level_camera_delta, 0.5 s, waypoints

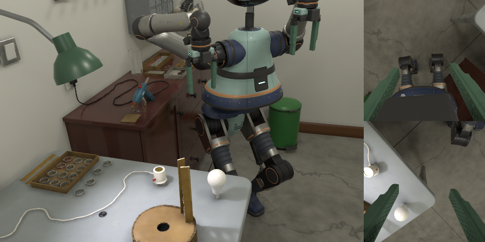R 47 417 1085, 0 100 0, 90 0 45, 80. L 397 309 1120, 0 100 0, -89 0 -45, 80. Camera 719, -3 45 89, 100 6 0

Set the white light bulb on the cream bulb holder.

R498510487500487509500
